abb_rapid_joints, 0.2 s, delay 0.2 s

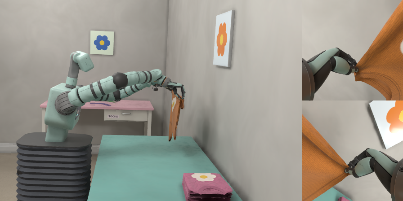R joints 123 38 -94 63 -142 78 -137, 736 -97 392, 40 -21 -89, 90 -8 42, 0, tips 17 29 105, 18 42 105, 3 37 105. L joints 76 57 -33 86 36 -81 67, 730 331 391, 61 36 -70, -73 -8 -68, 0, tips 12 -34 105, 18 -45 105, 4 -38 105. Torso joints 193. Base. Camera 408 -2089 656, 7 99 -14, 100 -7 4
T_ROB_R: MoveAbsJ [123.3,37.8,-94.1,62.6,-142.4,77.9,-136.6], vmax, fine, tool0;
T_ROB_R: g_MoveTo 0.0;
T_ROB_R: Set_thumb [16.9,28.5,104.7];
T_ROB_R: Set_index [18.1,42.0,105.5];
T_ROB_R: Set_middle [3.5,37.3,105.1];
T_ROB_L: MoveAbsJ [76.5,56.6,-33.1,86.4,35.9,-81.0,66.9], vmax, fine, tool0;
T_ROB_L: g_MoveTo 0.0;
T_ROB_L: Set_thumb [11.8,-33.5,104.9];
T_ROB_L: Set_index [18.5,-44.7,104.8];
T_ROB_L: Set_middle [3.8,-38.0,105.4];
Set_torso [193.4];
Set_base [0.0,0.0,0.0];

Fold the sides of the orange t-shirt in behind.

T_ROB_R: MoveAbsJ [118.1,26.8,-92.3,40.3,-141.5,67.1,-140.1], vmax, fine, tool0;
T_ROB_R: Set_thumb [18.2,66.1,83.1];
T_ROB_R: Set_index [14.2,15.4,89.0];
T_ROB_R: Set_middle [4.7,26.2,96.9];
T_ROB_L: MoveAbsJ [79.7,51.2,-38.7,71.8,23.2,-66.0,67.8], vmax, fine, tool0;
T_ROB_L: Set_thumb [18.3,-71.0,81.8];
T_ROB_L: Set_index [16.1,-22.4,91.5];
T_ROB_L: Set_middle [4.8,-24.7,96.7];
